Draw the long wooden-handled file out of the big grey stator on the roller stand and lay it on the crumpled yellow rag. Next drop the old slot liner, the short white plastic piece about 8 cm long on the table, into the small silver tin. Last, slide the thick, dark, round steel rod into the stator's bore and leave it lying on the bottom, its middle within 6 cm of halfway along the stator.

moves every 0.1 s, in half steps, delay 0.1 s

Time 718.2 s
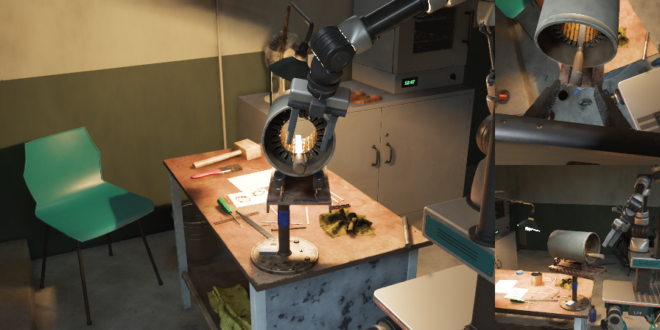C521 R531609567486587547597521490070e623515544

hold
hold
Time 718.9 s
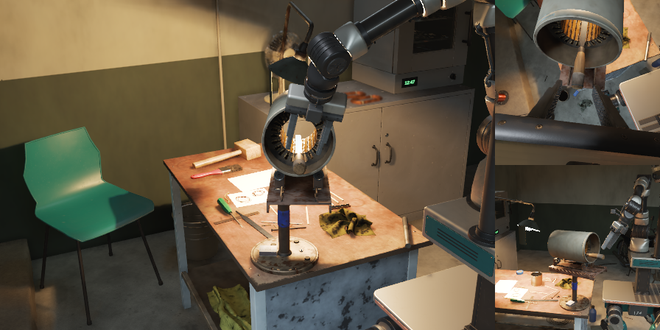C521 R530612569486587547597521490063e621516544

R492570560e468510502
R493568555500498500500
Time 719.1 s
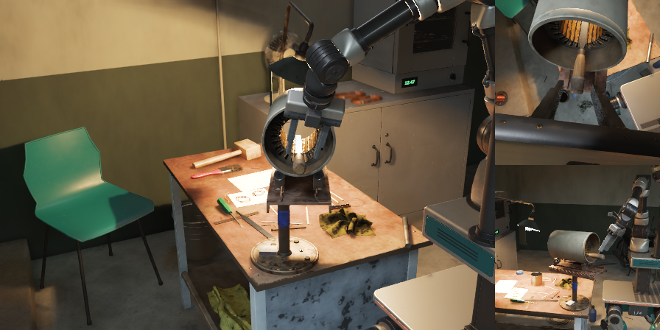C521 R530617573486587547597521491057e619516545

R493558545
R495544532
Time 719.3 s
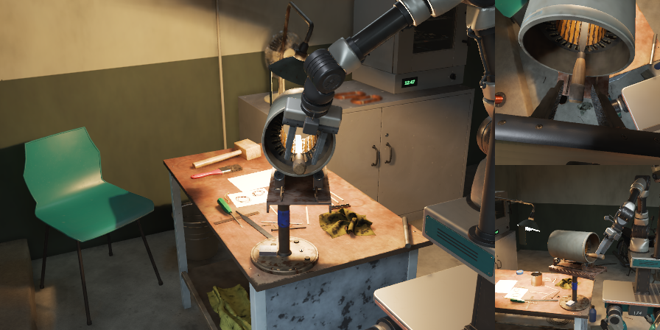C521 R529623578486587547598520491057e616517545

R496532521
hold
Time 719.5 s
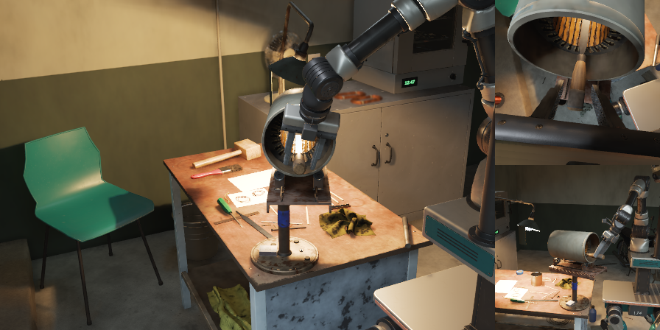C521 R529627581486587547598520492057e613518545

R498508504
hold
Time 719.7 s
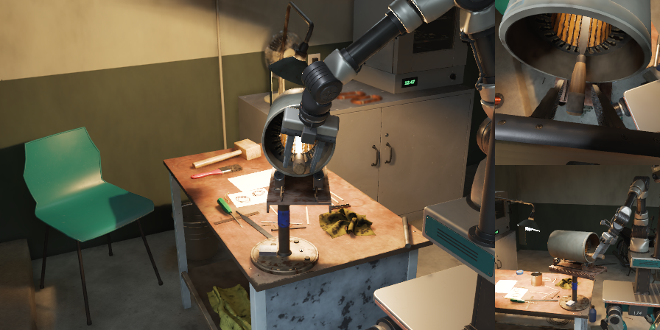C521 R528629582486587546598520492057e612519545

R500500500500500500460
R500500500500500500460
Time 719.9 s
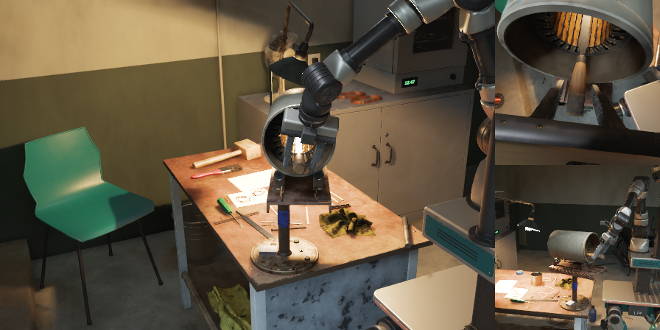C521 R528629582486587547598520492057e612519545

R500500500500500500460
R500500500500500500465
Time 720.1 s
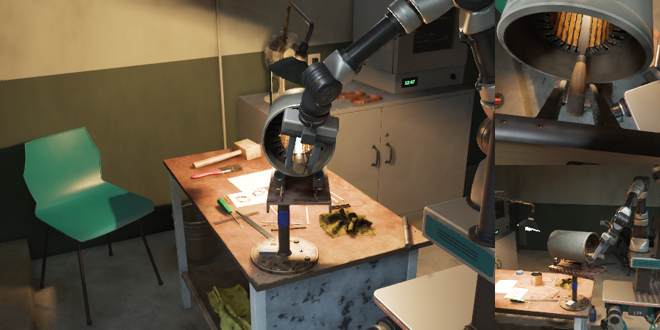C521 R528629582486587547598520492036e612519545

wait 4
R500494497
R498486491
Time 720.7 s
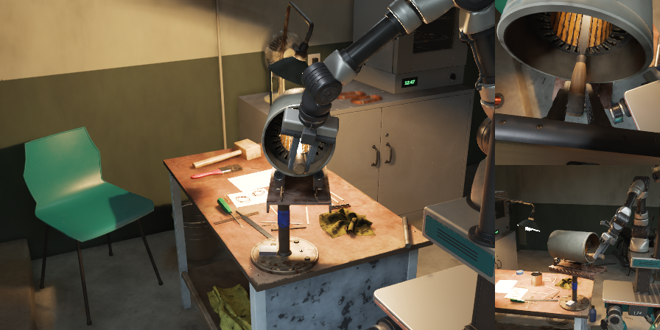C521 R528629582486587547598521492029e612519545

R497474477
R493464459
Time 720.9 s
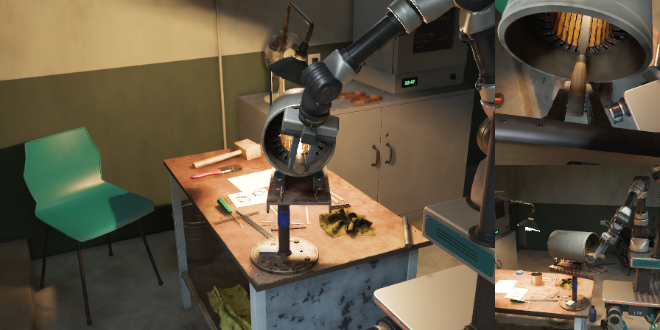C521 R528629582486588546598520492029e612519545

R488456435
R483454413
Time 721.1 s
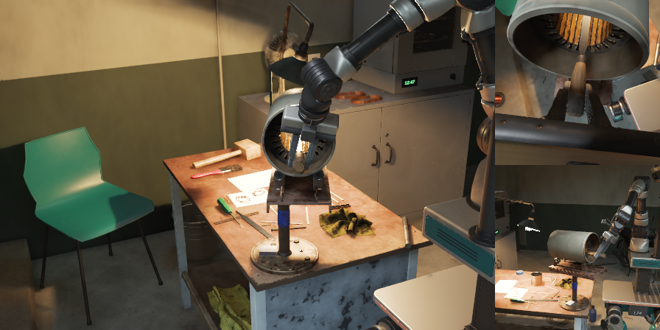C521 R528626579486588546598520492029e613518545

R480458390503500500500
R477464377503502500500
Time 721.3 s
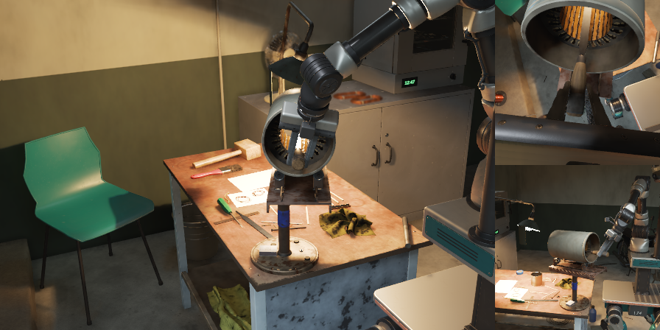C521 R527623573486588546598520491029e614518544

R477470367502504499500e470512478
R476474362500508500500
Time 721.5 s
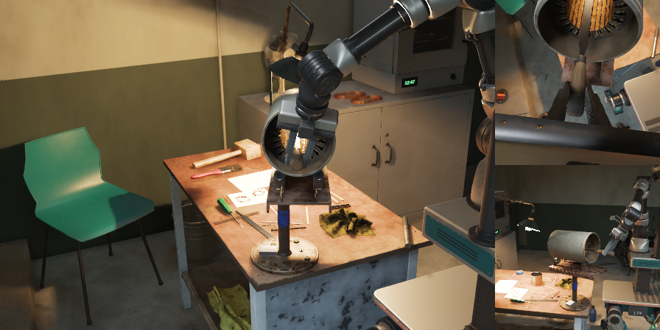C521 R525619564486587547597521491029e613519541

R477480361500510500500
R477482361500512500500
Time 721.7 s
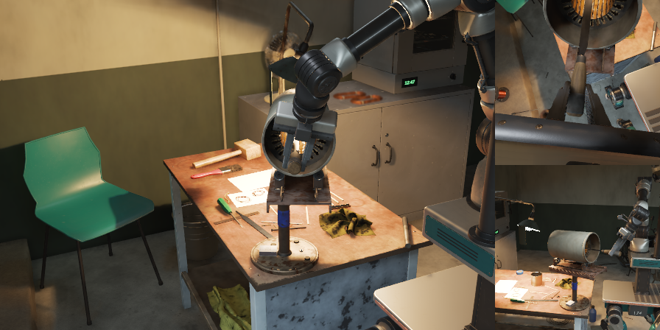C521 R523617553487587547597520489029e610520540

R480486364500514500500
R484488369500518500500
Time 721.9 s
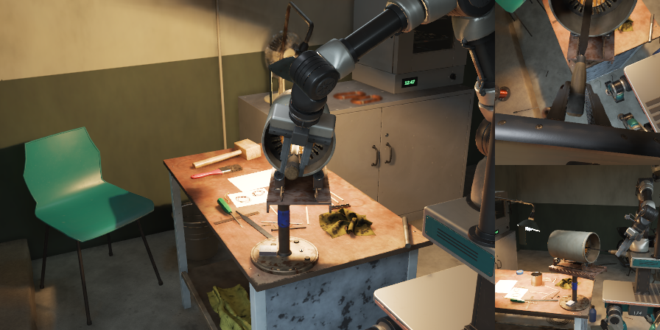C521 R521616541489587548597520486029e606522536

R492490383500522500500
R503492399501524502500
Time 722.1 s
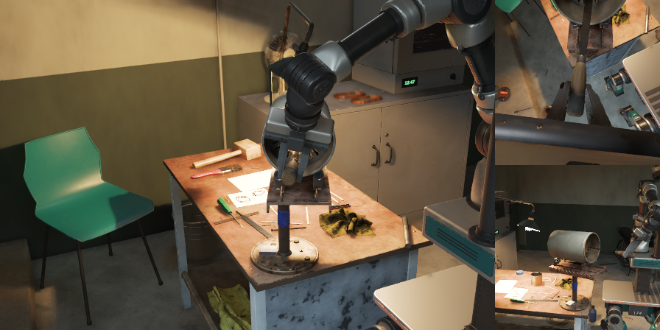C521 R519615530491587548596520481029e601525532

R521498424500526500500
R537506447500526500500
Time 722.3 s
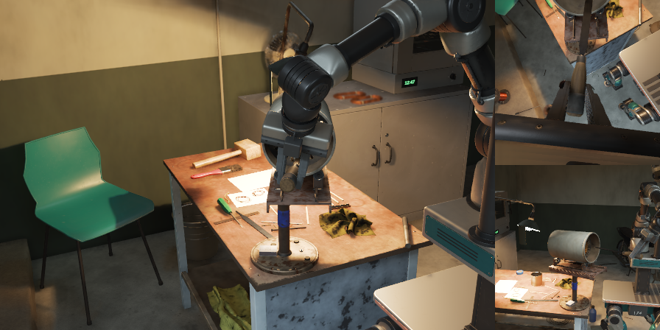C521 R519614521494587549595520475029e597528528

R550520472499524496500
R563536495497522493500
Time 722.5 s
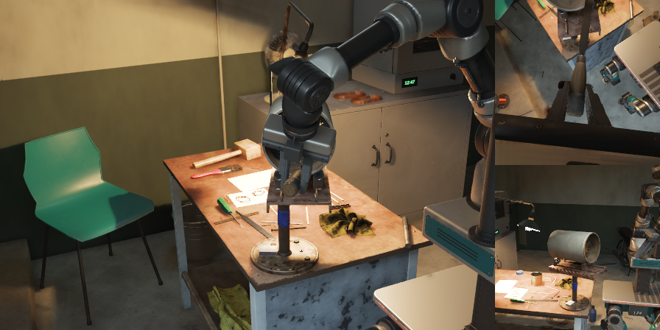C521 R521614516498587549592520468029e596530526

R574556518496516488500
R579572537495510484500
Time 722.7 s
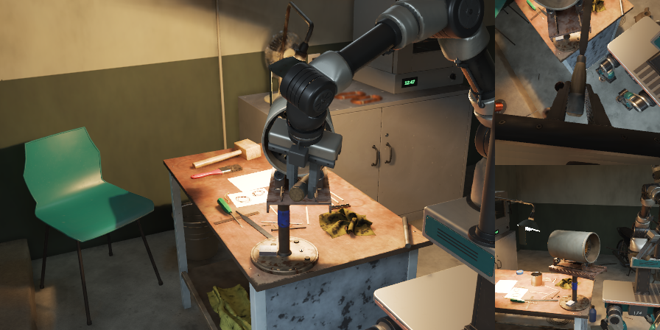C521 R526616515502588548590519462029e596529525

R584582556493504482500
R584586568494500479500
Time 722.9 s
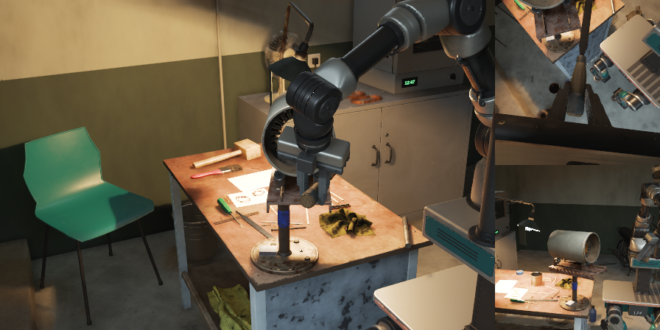C521 R532622517507588547590515458029e598528527

R584584581494494479500
R580580589493488482500
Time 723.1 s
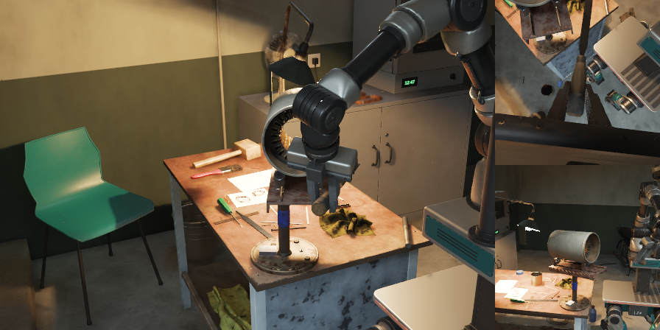C521 R539629522512589544590509458029e599527530

R575576599495484484500
R573570606496480488500
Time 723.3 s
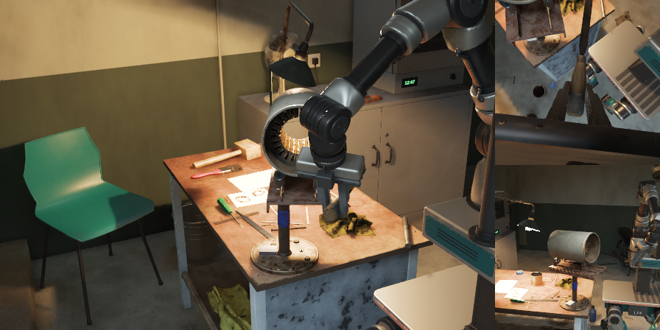C521 R546636529515589543592504460029e600525533

R567566611495478491500
R564564613495478494500
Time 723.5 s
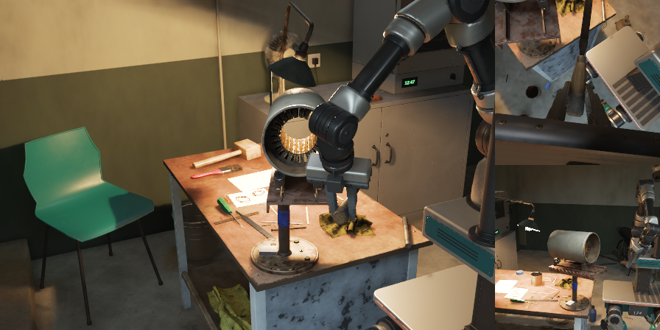C521 R552642538516589542594500465029e602524536

R559562617493478495500
R556560619493478498500
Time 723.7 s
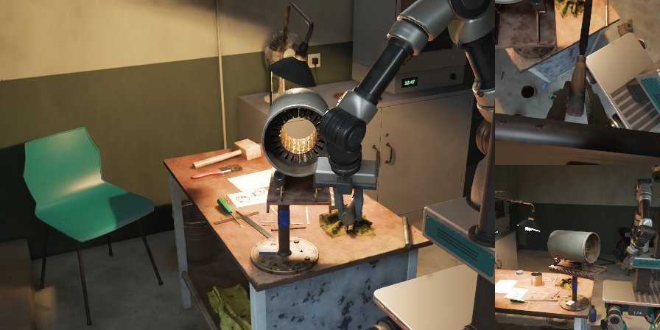C521 R557648547515590541596497471029e605522539

R552558620493476501500
R548556623491476502500e515492531
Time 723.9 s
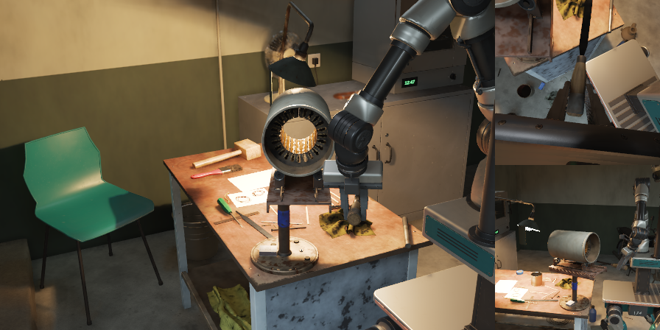C521 R561653556513591540597496477029e607521542

R545556626493476503500
R543554625494474505500
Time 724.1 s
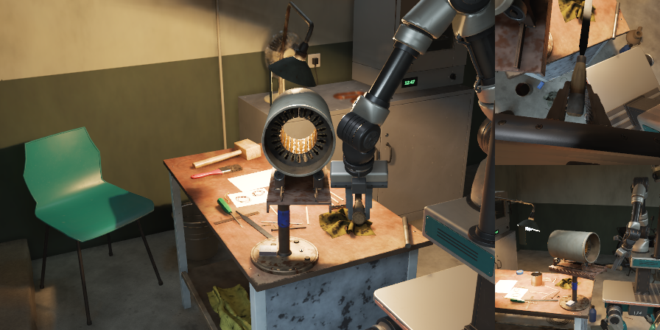C521 R566658566510592539599496485029e608520546

R540554625495474507500
R536554623497472505500
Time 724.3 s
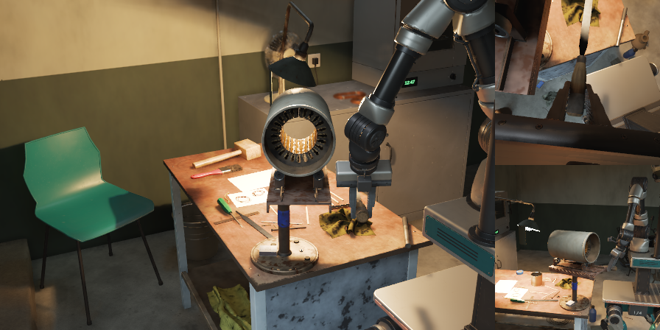C521 R569662577506593537600497492029e609520548

R528548614498474507500
R524544602499476506500
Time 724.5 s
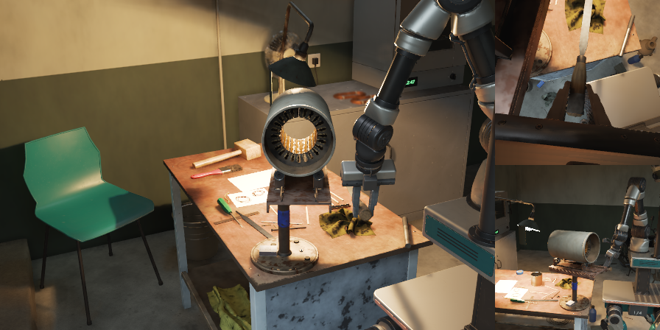C521 R572667587501594535600499500029e607521552

R519536590499478506500e458524518
R515530573501482504500e465524523
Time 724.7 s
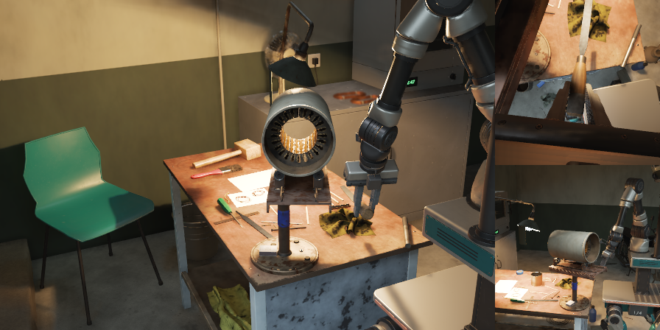C521 R574671596497594534600501507029e605522555

R514524558501484502500e483518545
R511522548501486502500e500514567
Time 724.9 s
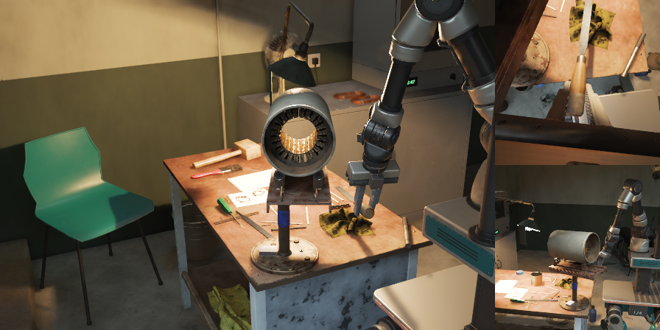C521 R575674603493594534599502513029e601524556

R507520546503486503500e513512582
R505522550503484503500
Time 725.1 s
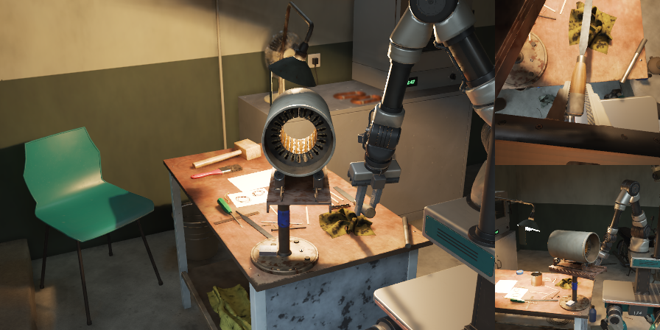C521 R577676607492594533599502517029e600526561

R505528563502480506500
R508536573503476507500
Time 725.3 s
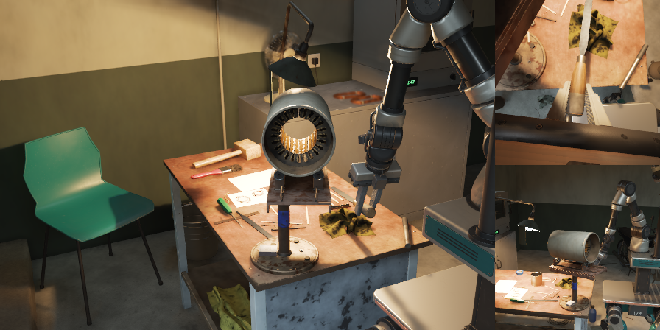C521 R577678610490594533598503521029e602527568

R511542584505472509500e561540649
R516546583505468509500e578550653
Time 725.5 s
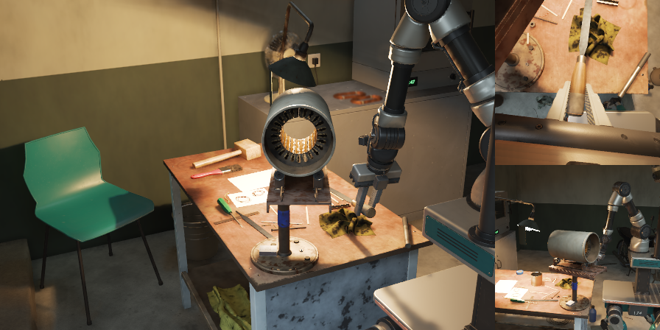C521 R578680616487593533596504527029e604529578

R522548580508466509500e597558651
R528552575508466509500e615568644
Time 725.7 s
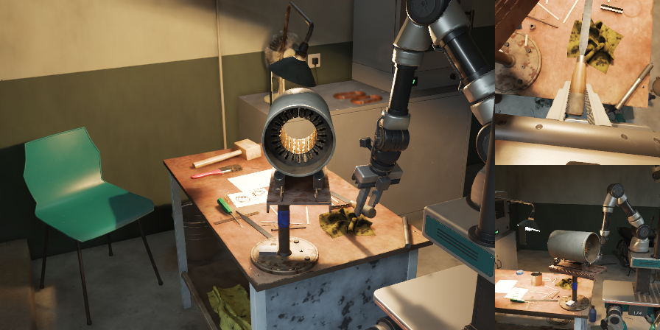C521 R579684623482593533593506536029e610533590

R534554568508466509500e644580638
R541556560508468509500e674594629
